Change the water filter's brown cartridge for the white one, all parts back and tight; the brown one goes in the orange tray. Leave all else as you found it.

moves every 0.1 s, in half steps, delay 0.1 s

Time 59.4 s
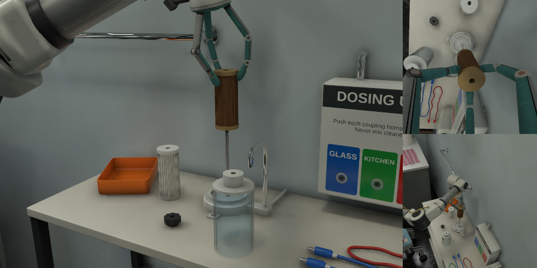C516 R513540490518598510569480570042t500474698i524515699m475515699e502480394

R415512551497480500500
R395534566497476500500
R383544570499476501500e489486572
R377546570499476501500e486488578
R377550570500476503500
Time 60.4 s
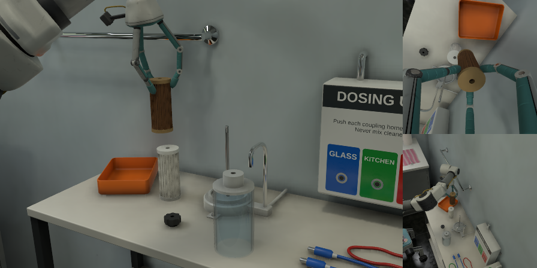C516 R476550513514598512547483586042t500474698i524515699m475515699e493470422

R399588559500474503500e492548595
R412598551500474503500e493552585
R436596535501476501500
R457584522501482501500
R478556509501488501500
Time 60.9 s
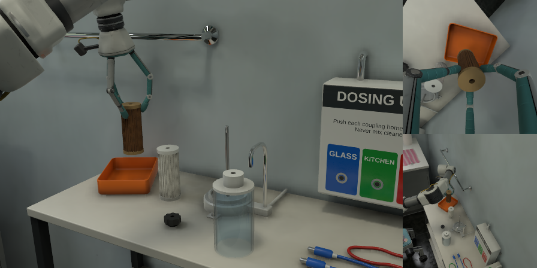C516 R455569526511599513530484594042t500474698i524515699m475515699e490477441

hold
hold
R496500499
R497498500
hold
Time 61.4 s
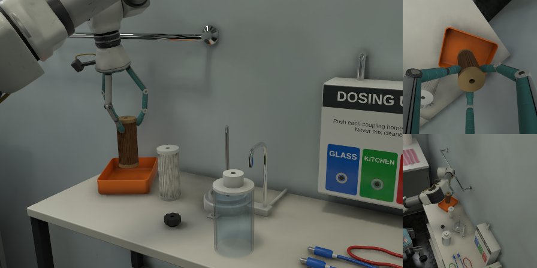C516 R452576528509599514525484595042t500474698i524515699m475515699e490480444

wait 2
R496518504503500497500
R496538507504500496500
R496554507504500496500
R496554504e505528518
R497546500e510532513
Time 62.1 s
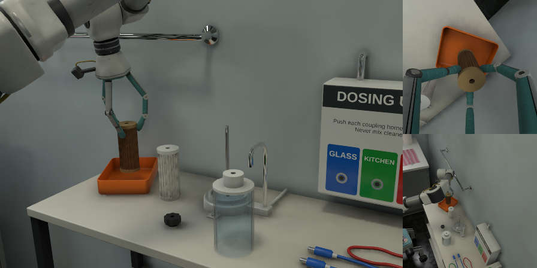C516 R452581529511598516525482595042t500474698i524515699m475515699e489481446

R497536500
R499522499
hold
hold
hold
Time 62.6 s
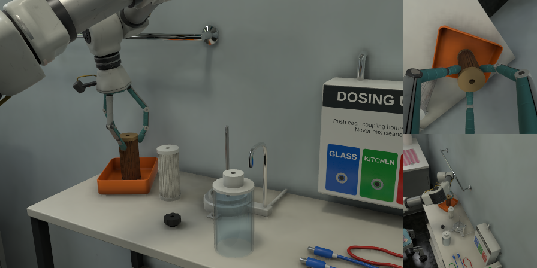C516 R452588529511598516525481595042t500474698i524515699m475515699e490485448

Rt500525493i466479486
hold
Rt500519495i474484490m526484490
Rt500507499i491495498m509494498
R497498500t500499500i500501500m499500500
Rt500499500i501501500m499501500
Rt500498500i502501500m499501500
Rt500498500m499501500
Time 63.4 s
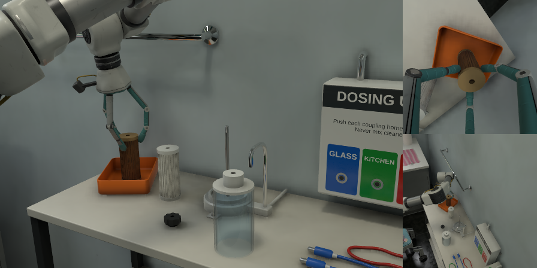C516 R452588529511598516525481595047t500472699i525516699m473516699e490485448

R497494497t500494500i505502500m496502500
R497472497t500491500i507503500m493503500
R497446497m495503500
R500430497t500495500
R504430493
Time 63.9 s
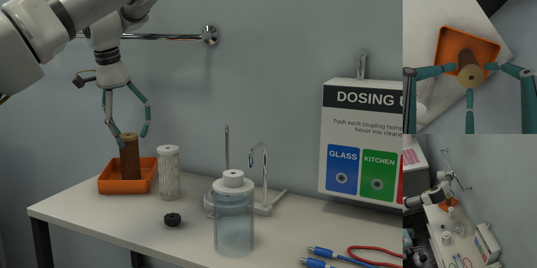C516 R453584529511598516525481595063t500463699i532519699m467519699e490483447

R525444474
R549462452499500501500e540504433
R574478429e556518407
R589492413497500503500e563528391
R596500406e561534381
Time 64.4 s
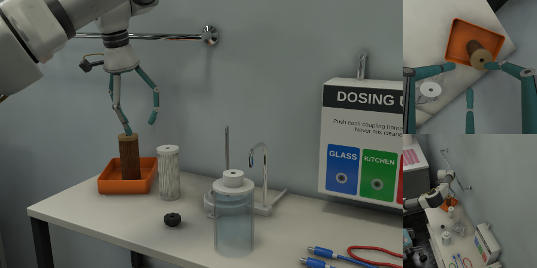C516 R461575521511598516525482595064t500461699i533520699m467520699e494481437

R596506406e556540381
R583508416497500500500e545540396
R567508434e532538420
R540506458
R518502478
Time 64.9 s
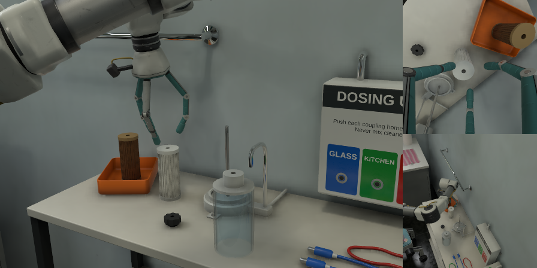C516 R478577505509598515525483595064t500461699i533520699m467520699e505488415

hold
hold
hold
R497514500
R497530503
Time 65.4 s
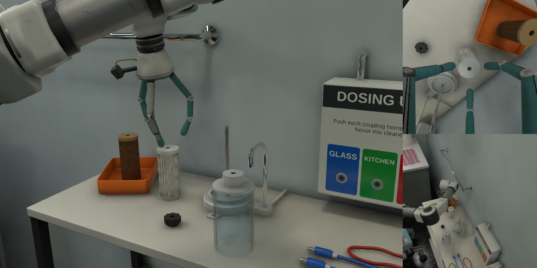C516 R480577503510598515525483595064t500461699i533520699m467520699e505489412

R496546501
R496550501
R497548500
R497544500
R499530499
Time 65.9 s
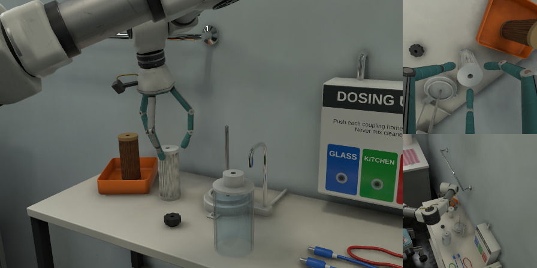C516 R480585504510598515525483595064t500461699i533520699m467520699e506491414

R497516497
hold
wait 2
R497498500t500502500i498499500m502498500
Rt500504500i497497500m504497500
hold
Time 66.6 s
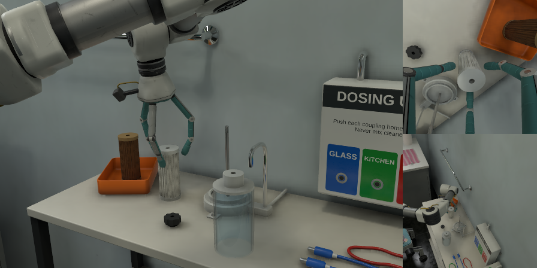C516 R480590504510598515525483595063t500462699i533519699m467519699e506492415

Rt500504500i497498500m504498500
Rt500504500i496498500m504498500
R497498500m504498500
Rt500504500i496498500m504498500
Rt500504500i496498500m504498500
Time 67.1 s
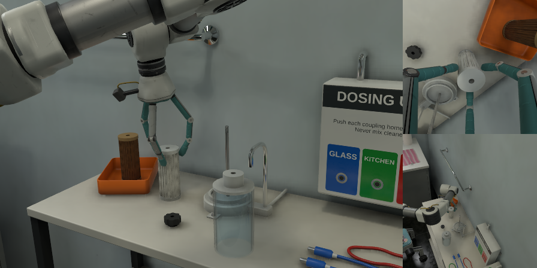C516 R480590504510598515525483595050t500468699i527516699m473516699e506492415

Rm500501500
Rt500503500i495497499m506497499
Rt500513497i482489495m519489494
Rt500523493i470482489m532481488
R497492500t500527491i466481486m535480485
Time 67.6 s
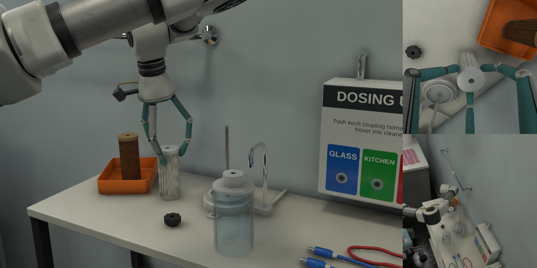C516 R480590504510598515525483595046t500471699i526515699m474515700e506492415

R497470500500502500500m534480486
R497440500500504500500t500525492i466481486m533479486
R497406497499510501500i465481486e495478479
R500380494499514501500t500524493e492472476
R504366490499516501500e490468473
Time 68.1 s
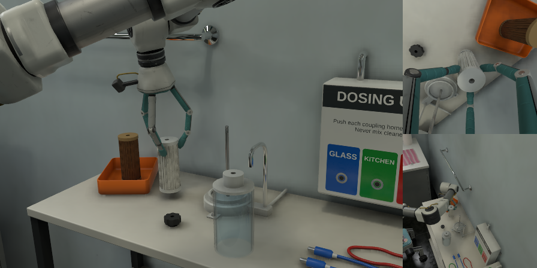C516 R480583504510598514527483595042t500473698i525514699m476515699e506490414

R511360486499518501500e489466468
R519362474499518501500e491470461
R532370464499520501500e493478455
R550388451499518501500e500492442
R567406442497518500500e506506436
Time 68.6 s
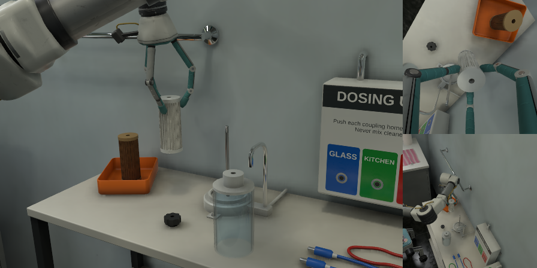C516 R483556501510599513538484591042t500473698i525514699m476514699e503483407

R587418445499518499500
R600428454499518499500
R610436470497518500500
R609446482497518500500
R589470491499516499500
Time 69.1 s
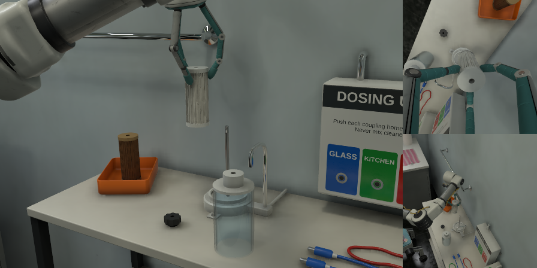C516 R501540491511599511549485586042t500473698i525514699m476514699e504484396

R562494496499514499500
R534506497
hold
hold
hold
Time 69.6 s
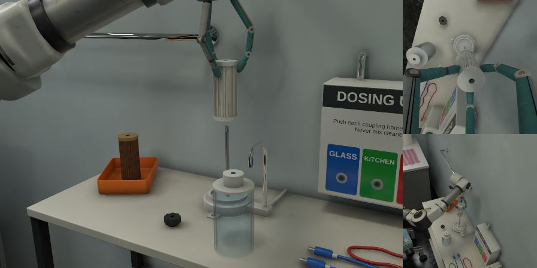C516 R514538490511599508556487581042t500473698i525514699m476514699e504484396

hold
R496508499503500497500
R497518497506500494500
R497524494
R499526496i465482486
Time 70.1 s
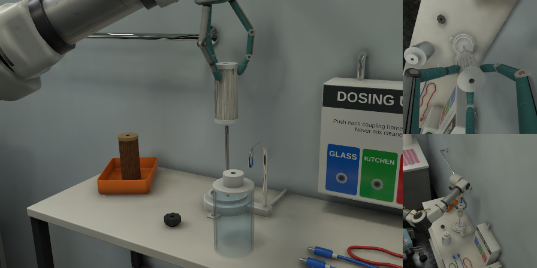C516 R514540490513599510556484581042t500473698i525514699m476514699e504484395

R496526499e510524493
R496530499
R496542499
R499560499
R500582500
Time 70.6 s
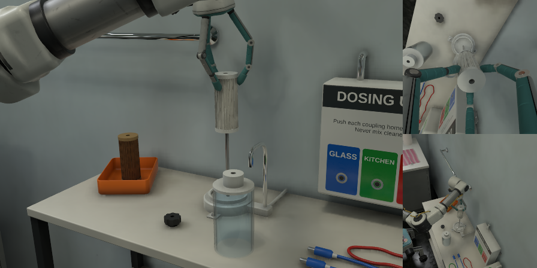C516 R514545490514598511556483581042t500473698i524515699m476514699e506488394

R500594500
R500602497
R500604497
R500606497e514544494
R499606499e514544497
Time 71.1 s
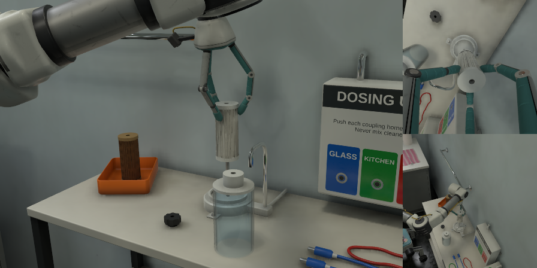C516 R514563490514598511556483581042t500473698i524515699m476514699e508493393

R499604499
R499596499
R499580499
R499562499
R499548499t500523493i466481486m534481486
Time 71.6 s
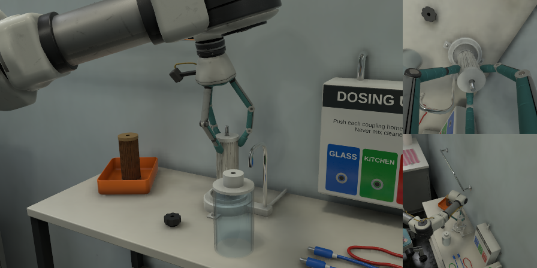C516 R514580490514598511556483581042t500473698i524515699m476514699e510499393

R499538499
hold
R499518499
hold
Rt500524493i468480487
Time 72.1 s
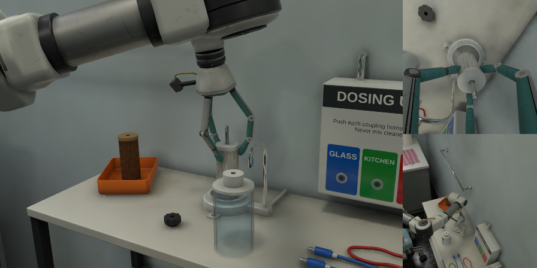C516 R514584490514598511556483581042t500473697i523515698m475515699e510500394

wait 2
R500508497t500512497i483490495m518489495
R500500497t500499500i500500501m500500501
R499498499m499500500
R499498499t500499500i501501500m499501500
Rt500499500i501500499m499501499
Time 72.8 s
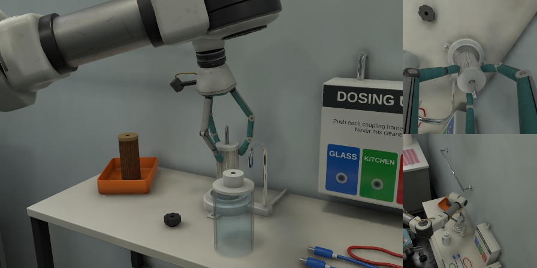C516 R514584490514598511556483581046t500471698i525516699m474515699e510500394

R499490499t500498500i501501499m498501500
R497466500t500493501i506503500m495503500
R497436500t500491502i505502501m495503501
R496402499t500495502
R496384496i502500500m498501500e493478490
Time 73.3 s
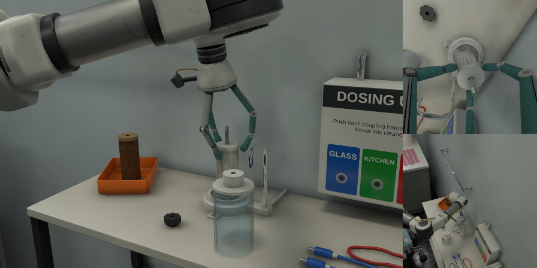C516 R514581490514598511556483581058t500464699i530519699m470518699e510499393

R494392483497502503500i501500500m499500500
R492418465497506506500
R489454428495510509500
R487484393493514510500t500499500
R486508367492514511500
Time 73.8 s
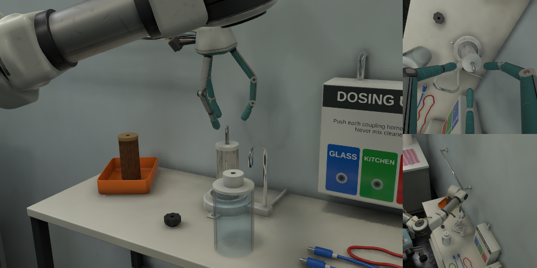C516 R513563485512599510559485580061t500463700i532519699m468519699e508496389

R490522357490514513500
R499534357490514513500
R507538360490514513500
R512536378490512510500
R512530401492510509500e481608448
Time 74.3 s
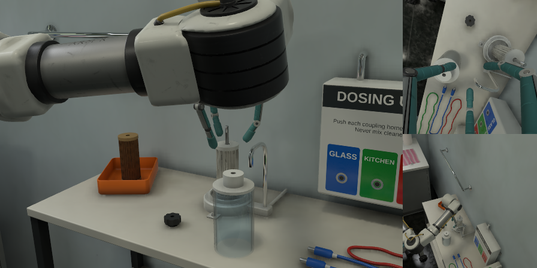C516 R513567457504600504567494574062t500462700i532519699m468519699e508518369

R507520438e485566472
R502508466494504503500
hold
hold
hold
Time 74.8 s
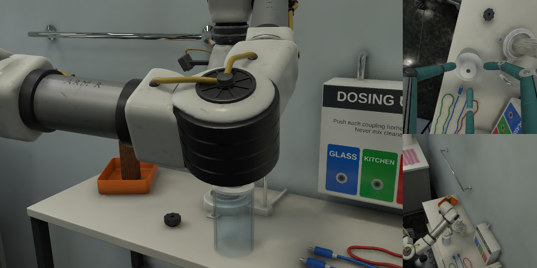C516 R514571444500600501570500571062t500462700i532519699m468519699e506532362

hold
R497516497t500505500i496497500m504498500
R499536496t500508498i491495498m509495498
R499548496t500502500i499499500m501499500
R497550497t500504499i496498499m504497499
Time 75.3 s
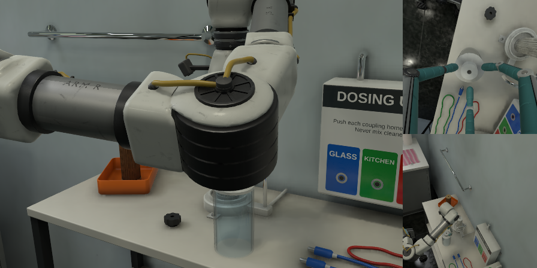C516 R514574444500600500570500571049t500468699i527515698m473516699e505533362

R497534500t500499501i502501501m498501501
hold
hold
hold
hold
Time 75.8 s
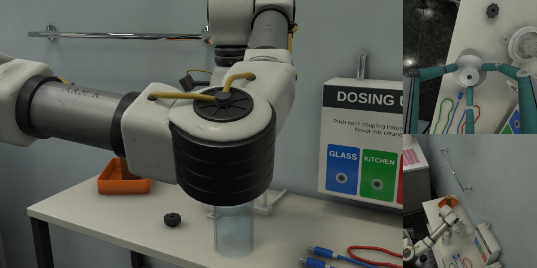C516 R514580444500600500570500571051t500468700i528516699m472516699e504537361

Rt500503500i498499500m502499500
Rt500505500i496498500m504498500
Rt500505500
R497498500t500505500i496498500m504498500
Rt500505500i496498500m504498500
Rt500505500i496498500m504498500
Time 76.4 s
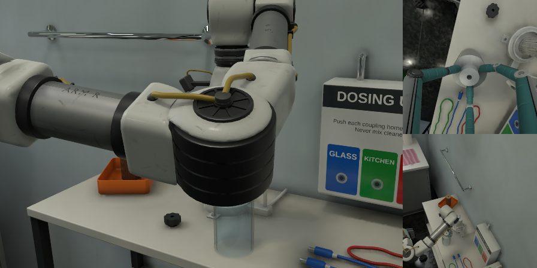C516 R514580444500600500570500571042t500473700i524514699m476514699e504537361

Rt500501500i496498500m504498500
Rt500499500i496498500m504498500
Ri496497500m499500500
Rt500506499i497498499m504498499
Rt500512497i491495497m510494497
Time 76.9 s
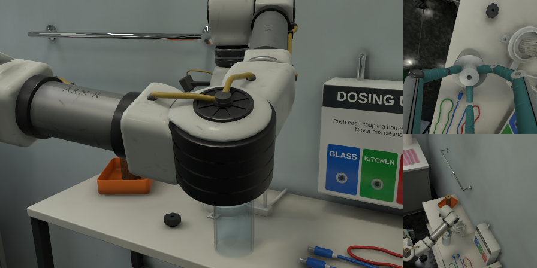C516 R514580444500600500570500571035t500475700i519511700m479512700e504537361

Rt500513496i490494496m513493496
R497494500t500510497i489493496
R494482503m512492496
R490466510
R479444530
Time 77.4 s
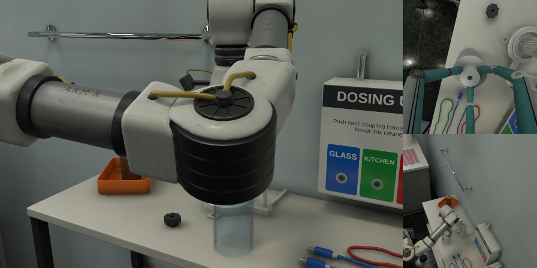C516 R514579444500600500570500571032t500478699i519512699m480512699e504537361

R469426553
R460406570i488492496m513491496
R456392577t500511497i486491495m514490495
R462378574t500512496i485490494m516489494
R469368567t500513496i484490494m517489494e500382564
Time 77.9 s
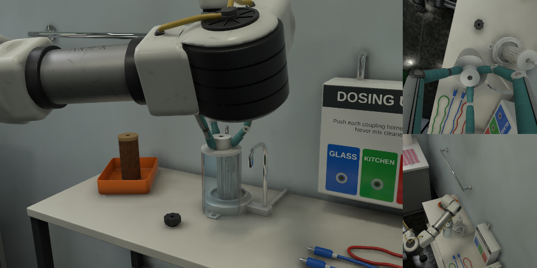C516 R508564455500600499570500571032t500478699i519512699m480512699e508518369

R480360556
R488358550m517489494
R500366558
R513380573
R527416598
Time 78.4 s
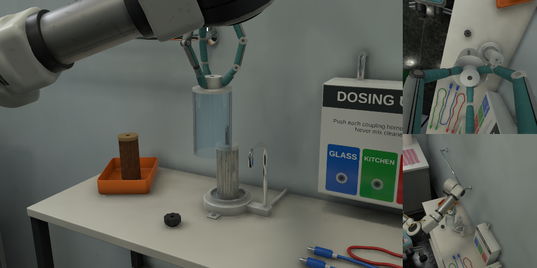C516 R506537467500600500571500571031t500478699i518511699m480512699e507494382

R536452615e481434606
R536484612
R530500593
R518504559
hold
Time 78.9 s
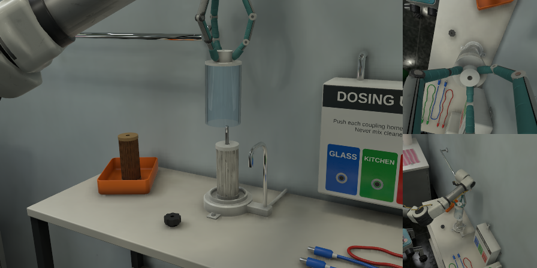C516 R513530488499600499571501571031t500478699i518511699m480512699e502480401

hold
hold
hold
hold
R497520497503500497500
R497546497
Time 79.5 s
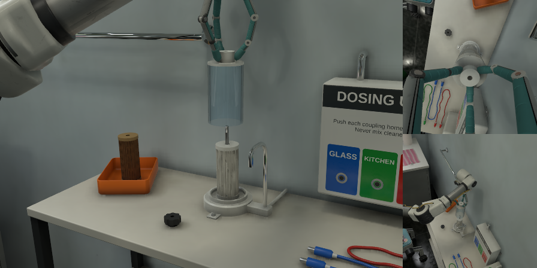C516 R514531490500600500570500571031t500478699i518511699m480512699e502480404

R499580496501500496500
R497604497
R496618499e524552484
R496622499501500499500e524556487
R496610499
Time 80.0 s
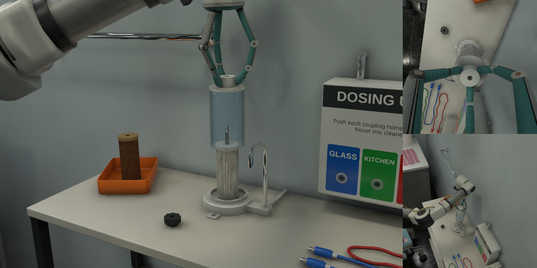C516 R514546490502600500570498571031t500478699i518511699m480512699e505485401

R497592497
R496570499
R497554497
R496546499
R496538499
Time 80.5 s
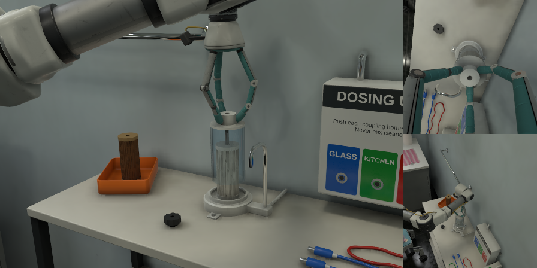C516 R514565490502600501570498571031t500478699i518511699m480512699e508492400

R496526499
Rt500512497m517488493
hold
hold
hold
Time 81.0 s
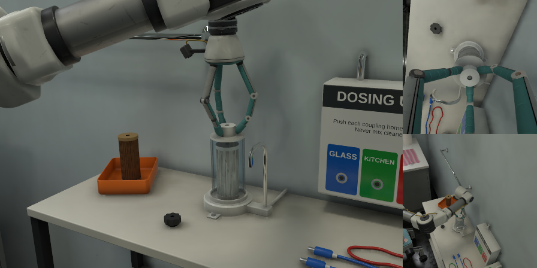C516 R514571490502600501570498571031t500478699i519511699m480511699e508494400

R497498497
R497502497
R497506497
R496508499
R496510499
R496512499
